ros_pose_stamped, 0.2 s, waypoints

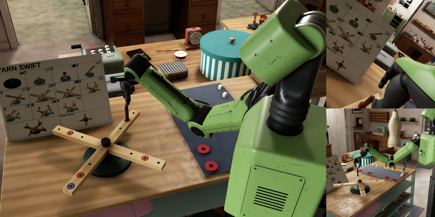R 593 -408 181, 4 1 -100, 63 -78 2, 17, tips 15 24 125, 16 69 126, 6 43 74, -10 40 66. Base. Camera 93 555 947, 27 -75 -60, -94 -35 1
pose: {position: {x: 0.5934, y: -0.4076, z: 0.1811}, orientation: {x: 0.943, y: 0.332, z: 0.020, w: 0.004}}
gripper: {position: 0.0169}
thumb: {thumb_x: 0.0148, thumb_y: 0.0242, thumb_z: 0.1249}
index: {index_x: 0.0156, index_y: 0.0688, index_z: 0.1257}
middle: {middle_x: 0.0060, middle_y: 0.0434, middle_z: 0.0741}
ring: {ring_x: -0.0101, ring_y: 0.0403, ring_z: 0.0659}
base: {forward: 0.0000, left: 0.0000, turn_left: 0.000}

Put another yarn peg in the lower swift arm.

pose: {position: {x: 0.5935, y: -0.4077, z: 0.1808}, orientation: {x: 0.943, y: 0.332, z: 0.020, w: 0.004}}
gripper: {position: 0.0170}
thumb: {thumb_x: 0.0149, thumb_y: 0.0242, thumb_z: 0.1249}
index: {index_x: 0.0154, index_y: 0.0690, index_z: 0.1257}
middle: {middle_x: 0.0060, middle_y: 0.0439, middle_z: 0.0741}
ring: {ring_x: -0.0101, ring_y: 0.0403, ring_z: 0.0660}
base: {forward: 0.0000, left: 0.0000, turn_left: -0.012}
